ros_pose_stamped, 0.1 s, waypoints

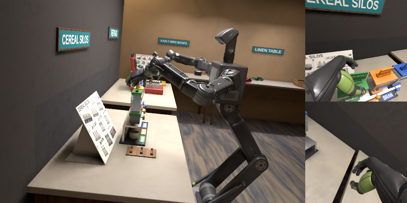R 467 -399 295, -1 0 -100, 100 -6 -1, 22, tips 15 28 124, 24 65 125, 6 66 125, -10 40 66, -22 39 60. L 571 191 336, 1 -64 -77, -100 -2 0, 69, tips 15 -4 125, 24 -88 126, 6 -88 126, -10 -41 61, -21 -39 55. Base. Camera 473 1771 605, 0 -97 -22, -99 -2 10
right_pose: {position: {x: 0.4668, y: -0.3988, z: 0.2949}, orientation: {x: -0.726, y: -0.687, z: 0.004, w: 0.002}}
right_gripper: {position: 0.0225}
right_thumb: {thumb_x: 0.0151, thumb_y: 0.0280, thumb_z: 0.1241}
right_index: {index_x: 0.0238, index_y: 0.0653, index_z: 0.1254}
right_middle: {middle_x: 0.0063, middle_y: 0.0657, middle_z: 0.1254}
right_ring: {ring_x: -0.0101, ring_y: 0.0399, ring_z: 0.0661}
right_little: {little_x: -0.0217, little_y: 0.0386, little_z: 0.0597}
left_pose: {position: {x: 0.5711, y: 0.1908, z: 0.3360}, orientation: {x: 0.671, y: -0.660, z: 0.242, w: 0.238}}
left_gripper: {position: 0.0692}
left_thumb: {thumb_x: 0.0153, thumb_y: -0.0041, thumb_z: 0.1254}
left_index: {index_x: 0.0239, index_y: -0.0883, index_z: 0.1264}
left_middle: {middle_x: 0.0061, middle_y: -0.0883, middle_z: 0.1261}
left_ring: {ring_x: -0.0098, ring_y: -0.0411, ring_z: 0.0607}
left_little: {little_x: -0.0214, little_y: -0.0395, little_z: 0.0551}
base: {forward: 0.0000, left: 0.0000, turn_left: 0.000}

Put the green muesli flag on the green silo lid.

right_pose: {position: {x: 0.4667, y: -0.3990, z: 0.2950}, orientation: {x: -0.726, y: -0.687, z: 0.006, w: 0.001}}
right_gripper: {position: 0.0222}
right_thumb: {thumb_x: 0.0154, thumb_y: 0.0276, thumb_z: 0.1243}
right_index: {index_x: 0.0238, index_y: 0.0656, index_z: 0.1255}
right_middle: {middle_x: 0.0063, middle_y: 0.0664, middle_z: 0.1247}
right_ring: {ring_x: -0.0101, ring_y: 0.0400, ring_z: 0.0659}
right_little: {little_x: -0.0215, little_y: 0.0385, little_z: 0.0598}
left_pose: {position: {x: 0.5501, y: 0.2403, z: 0.4560}, orientation: {x: 0.671, y: -0.660, z: 0.240, w: 0.237}}
left_gripper: {position: 0.0960}
left_thumb: {thumb_x: 0.0153, thumb_y: 0.0119, thumb_z: 0.1234}
left_index: {index_x: 0.0235, index_y: -0.1057, index_z: 0.1242}
left_middle: {middle_x: 0.0061, middle_y: -0.1066, middle_z: 0.1253}
left_ring: {ring_x: -0.0097, ring_y: -0.0408, ring_z: 0.0653}
left_little: {little_x: -0.0216, little_y: -0.0387, little_z: 0.0583}
base: {forward: -0.0003, left: -0.0003, turn_left: 0.000}
